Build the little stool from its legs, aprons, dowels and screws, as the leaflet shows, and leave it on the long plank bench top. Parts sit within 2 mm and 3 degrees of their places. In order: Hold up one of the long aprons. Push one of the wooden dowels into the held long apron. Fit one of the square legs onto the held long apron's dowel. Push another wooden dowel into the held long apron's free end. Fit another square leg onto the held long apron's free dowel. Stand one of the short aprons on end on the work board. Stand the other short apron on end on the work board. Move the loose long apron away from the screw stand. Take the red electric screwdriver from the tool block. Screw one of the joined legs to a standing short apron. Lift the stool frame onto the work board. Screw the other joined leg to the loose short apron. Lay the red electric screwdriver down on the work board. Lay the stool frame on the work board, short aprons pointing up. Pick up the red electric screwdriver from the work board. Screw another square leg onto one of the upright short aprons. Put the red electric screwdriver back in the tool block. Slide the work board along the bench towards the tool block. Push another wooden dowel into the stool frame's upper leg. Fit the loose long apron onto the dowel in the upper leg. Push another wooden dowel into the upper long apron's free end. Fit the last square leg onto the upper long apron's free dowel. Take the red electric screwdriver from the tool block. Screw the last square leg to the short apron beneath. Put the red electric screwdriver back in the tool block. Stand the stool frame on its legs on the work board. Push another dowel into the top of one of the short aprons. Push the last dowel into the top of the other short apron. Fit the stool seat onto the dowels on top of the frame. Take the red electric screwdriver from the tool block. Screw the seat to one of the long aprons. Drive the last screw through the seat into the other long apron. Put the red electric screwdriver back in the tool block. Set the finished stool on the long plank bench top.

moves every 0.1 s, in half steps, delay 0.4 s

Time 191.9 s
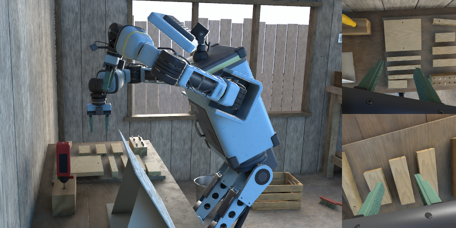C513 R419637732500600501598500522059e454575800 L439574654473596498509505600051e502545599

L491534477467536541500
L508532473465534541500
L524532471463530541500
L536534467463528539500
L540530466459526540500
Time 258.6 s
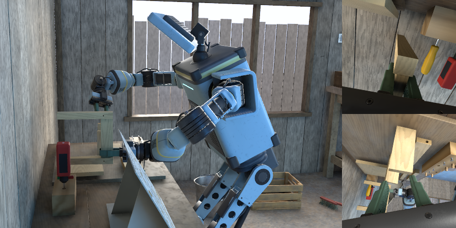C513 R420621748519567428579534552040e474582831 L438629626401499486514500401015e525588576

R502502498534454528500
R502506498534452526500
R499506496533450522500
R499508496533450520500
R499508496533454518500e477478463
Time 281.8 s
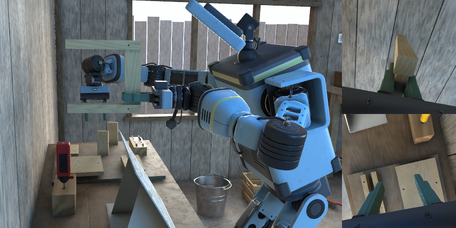C513 R432601642507594467402500478058e486566708 L470560534401499486514500401015e568575482

B499511500
B499509500
B500506500
B500503501
B500500507
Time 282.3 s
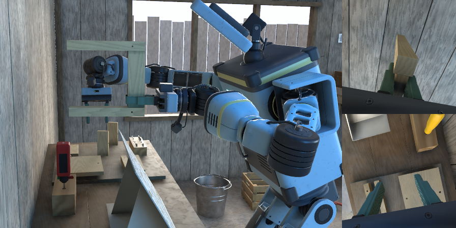C513 R435601633507594467402500478058e490566697 L474560525401499486514500401015e572575471

B500499520
B500500535
B500501548
B500501559
B500500568
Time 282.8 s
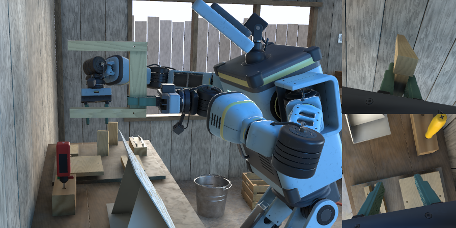C513 R435601629508594467403500477058e490566695 L475560521401499485515500401015e574575469

B500500572
B500500572
B500500569
B500500564
B500500555
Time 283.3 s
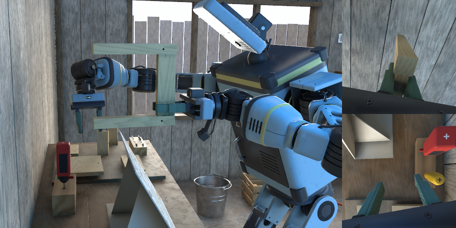C513 R436601590515594470411500455058e473566667 L500560495408499462538500408015e609575467

B500500543
B500500528
B500500513
hold
hold
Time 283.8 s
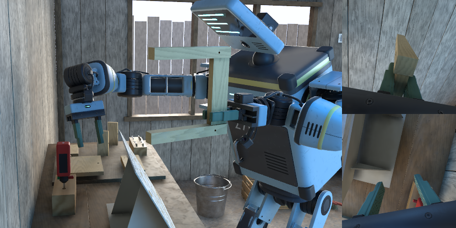C513 R444601557521594474422500437058e465566642 L526560477417499444556500417015e636575472

hold
hold
R478500515506512503512
R452498535515524508500
R430498550520532512500
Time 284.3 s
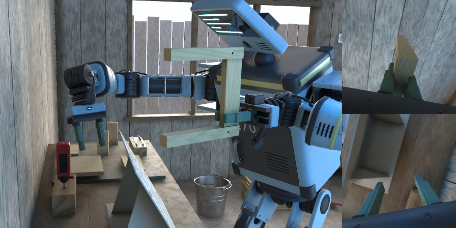C513 R446601552522594475424500435058e464566635 L531560475419499441559500419015e643575474

R421496557524538513500
R415498560526542513500
R417496557524540513500
R430498552522534511500 L500500500
R447496539517526510500
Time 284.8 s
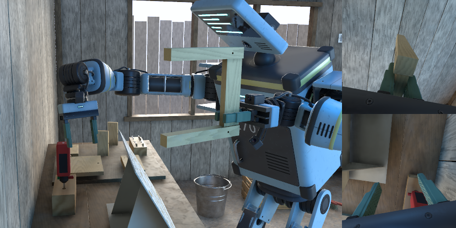C513 R435601560512598482414502450070e464564636 L531560475419499441559500419015e643575474

R471498522511516507500
hold
hold
hold
R502522500
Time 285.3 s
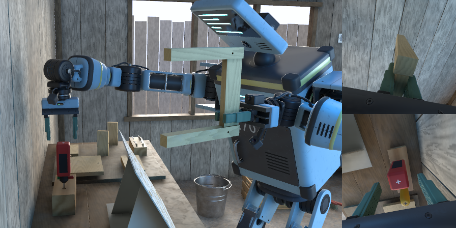C513 R416600573500600499402500479070e465559632 L531560475420499441559500420015e643575474

R504546499498498500500
R506566499
R506570501498498500500
R506566501
R502556500498500500500
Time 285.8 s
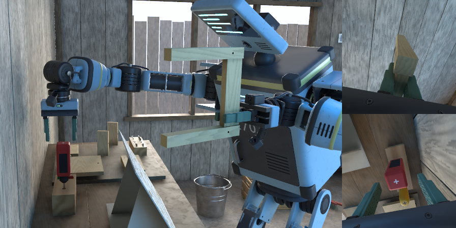C513 R416603573499600500402499480070e465560632 L531560475419499441559500419015e643575474

R500546500
R500538500
R500522500
hold
hold
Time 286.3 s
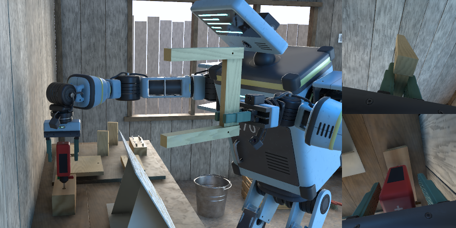C513 R417620573499600499402499479070e464568636 L531560475420499441559500420015e643575474

R500500500500500500460
hold
hold
hold
hold
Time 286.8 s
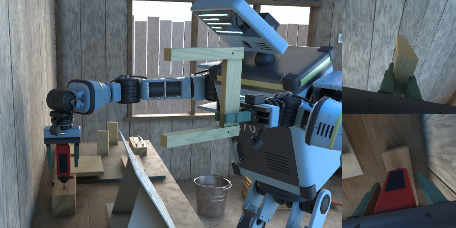C513 R417624573499600499402499479065e464571636 L531560475420499441559500420015e643575474

hold
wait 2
R502474500
R502448500
R500426500
R502420502
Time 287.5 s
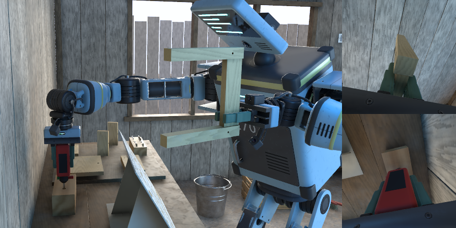C513 R417624573499600499402499479042e464571636 L531560475420499441559500420015e643575474

R507416505
R512418513
R525420525
R539424535
R539436535
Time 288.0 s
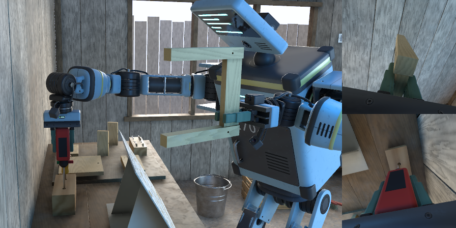C513 R418606574499600498402499479042e464563636 L531560475420499441559500420015e643575474

R530452528500500500500
R516474516
hold
R502498500
hold
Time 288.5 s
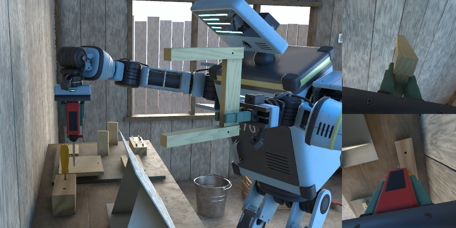C513 R426590581499600498402499479042e463557645 L531560475419499441559500419015e643575474

hold
B500500499
B500500497
B500500493
R500498500 B500500488
B500500486
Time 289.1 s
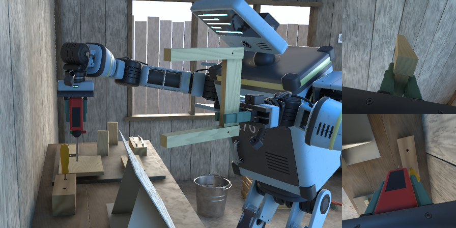C513 R427588582499600498402499479042e463556647 L531560475420499441559500420015e643575474

B500500486
B500500488
B500500490
hold
hold
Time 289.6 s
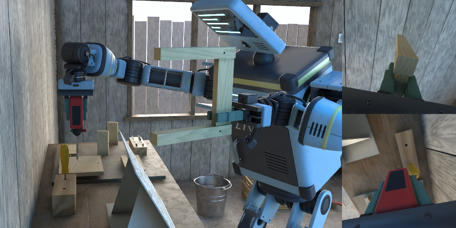C513 R426588588499600498402499483042e464556651 L526560478417499444556500417015e639575473

B500500500
B500500499
B500500498
B500500497
B500500497
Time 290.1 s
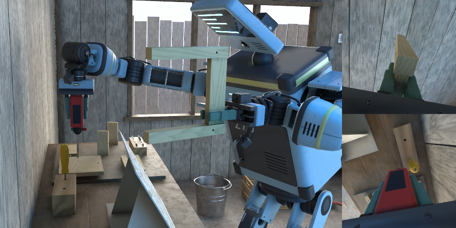C513 R425588592499600498401499485042e466556655 L523560479416499446554500416015e635575472

B500500496
B500500496
B500500495
B500500495
B500500494
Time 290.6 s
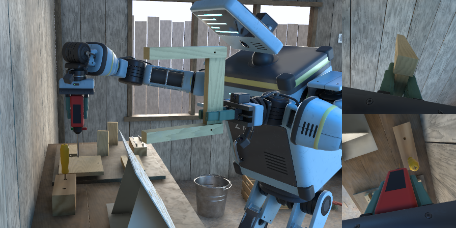C513 R425588593499600498401499486042e466556656 L522560480416499446554500416015e634575471

B500500494
B500500493
B500500493
B500500493
B500500492
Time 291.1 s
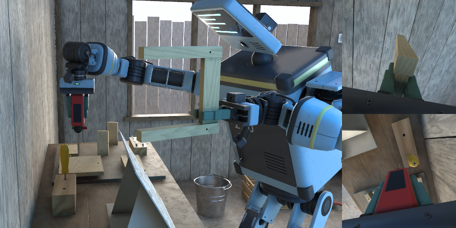C513 R425588597499600498401499488042e467556659 L519560482414499448552500414015e631575471

B500500492
B500500492
B500500491
B500500491
B500500491
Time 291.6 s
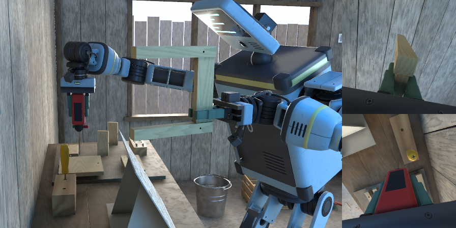C513 R425588602499600498400499491042e468556662 L516560484413499450550500413015e628575470

B500500491
B500500491
B500500491
B500500491
B500500491
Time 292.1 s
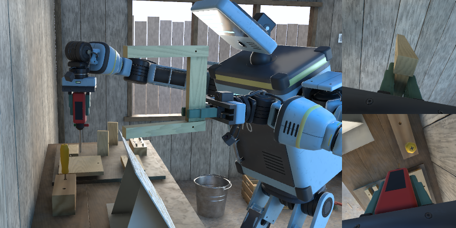C513 R424588608499600499400499494042e470556667 L511560487411499454546500411015e622575469

B500500491
B500500491
B500500492
B500500492
B500500492
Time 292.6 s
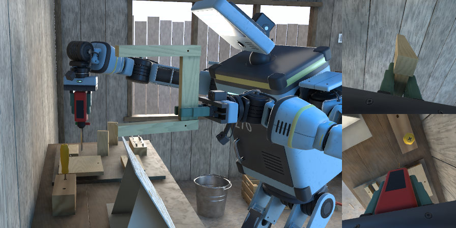C513 R424588613499600499400499497042e472556671 L507560489410499456544500410015e618575468

B500500492
B500500493
B500500493
B500500493
B500500494
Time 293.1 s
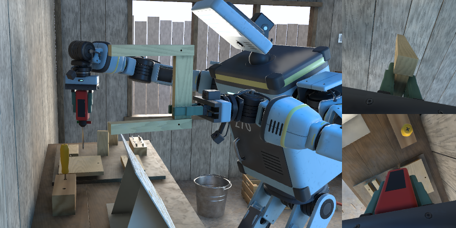C513 R424588619499600499400499500042e474556675 L504560492409499459541500409015e614575468

B500500494
B500500495
B500500495
B500500496
B500500496
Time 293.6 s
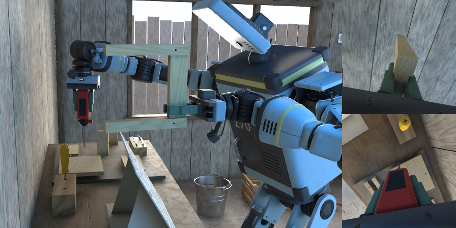C513 R425588623499600499400499503042e475556678 L500560495408499462538500408015e609575467

hold
B500500498
B500500498
hold
hold
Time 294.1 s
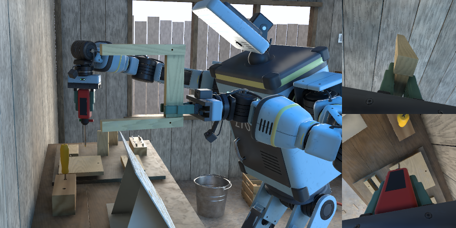C513 R425588626499600499400499504042e476556680 L499560496407499463537500407015e607575467

B500500498
B500500494
B500500490
B500500487
B500500486
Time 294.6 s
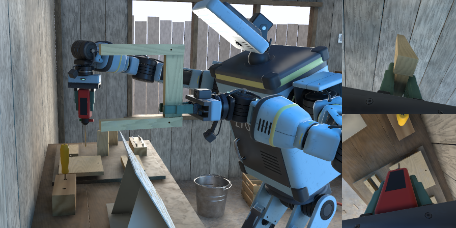C513 R425588626499600499400499505042e477556680 L498560497407499463537500407015e607575467

B500500487
B500500490
B500500494
hold
hold
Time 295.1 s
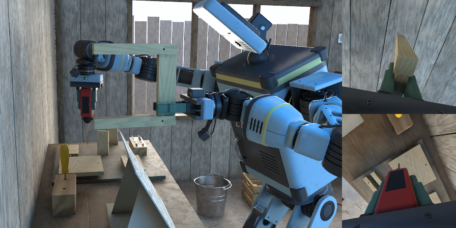C513 R426588634499600499400499509042e479556685 L493560501406499467533500406015e601575467

B500500499
hold
B500500497
B500500497
B500500496
B500500496
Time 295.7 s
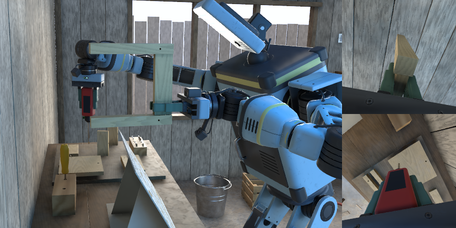C513 R426588636499600499401499511042e481556687 L492560503405499469531500405015e598575467

B500500495
B500500495
B500500494
B500500494
B500500493
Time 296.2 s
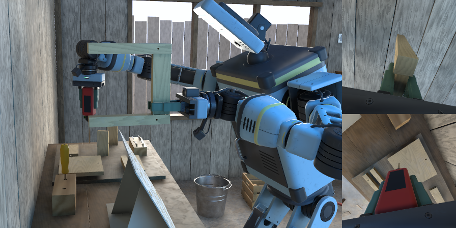C513 R426588639499600499401499512042e482556689 L490560504405499470530500405015e596575467

B500500493
B500500492
B500500492
B500500492
B500500492
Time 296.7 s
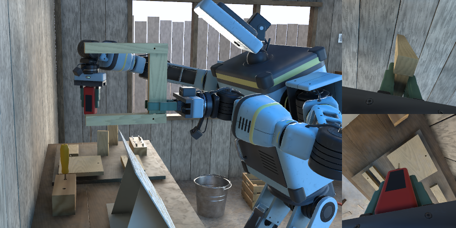C513 R427588642499600499401499514042e484556691 L488560506404499472528500404015e593575467

B500500491
B500500491
B500500491
B500500491
B500500491
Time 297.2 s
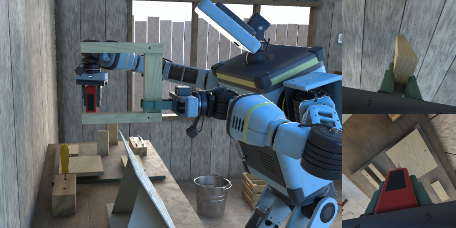C513 R428588648499600499402499517042e487556696 L485560510403499475525500403015e588575467

B500500491
B500500491
B500500491
B500500491
B500500492
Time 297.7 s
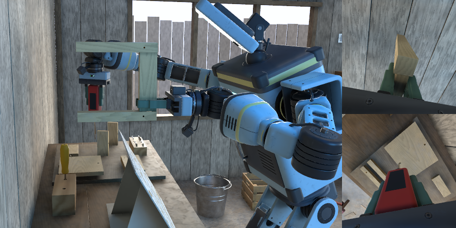C513 R429588653499600499402499520042e489556699 L481560514402499478522500402015e584575467

B500500492
B500500492
B500500492
B500500492
B500500493
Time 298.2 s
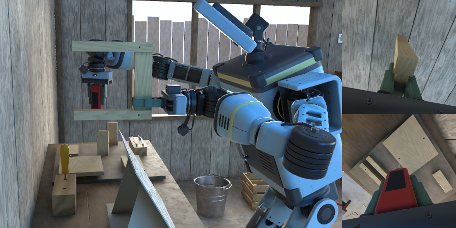C513 R431588659498600499403499524042e492556702 L478560517402499481519500402015e579575468

B500500494
B500500494
B500500494
B500500495
B500500496
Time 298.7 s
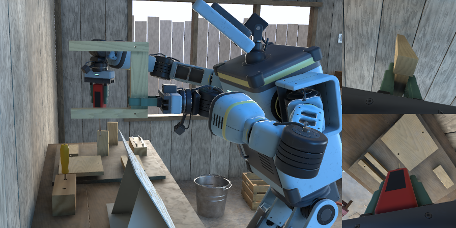C513 R432588664498600499404499526042e495556705 L476560521401499484516500401015e575575469

B500500496
B500500496
B500500497
B500500498
hold
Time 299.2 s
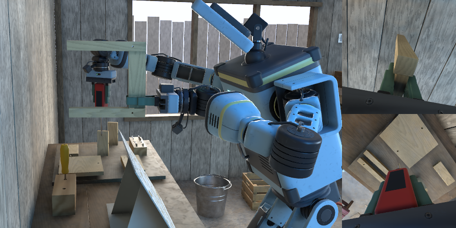C513 R433588667498600499404499528042e496556707 L474560523401499486514500401015e572575469

hold
B500500499
B500498499
B501494500
B502490500
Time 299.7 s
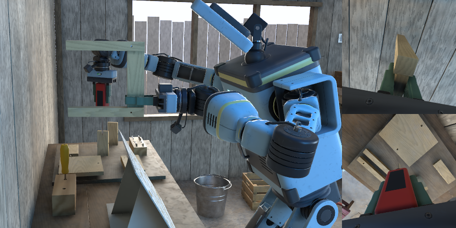C513 R434588668498600499404499529042e497556708 L473560525401499487513500401015e571575469

B502487500
B502483500
B503480500
B503477500
B504475500
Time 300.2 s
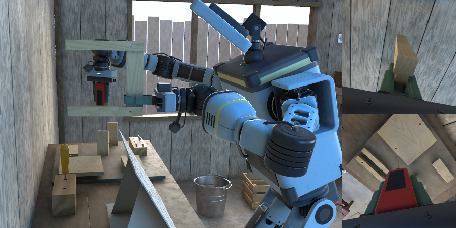C513 R433588671498600499404499529042e497556710 L472560527401499487513500401015e570575471

B504472500
B505469500
B505467500
B505465500
B505464500
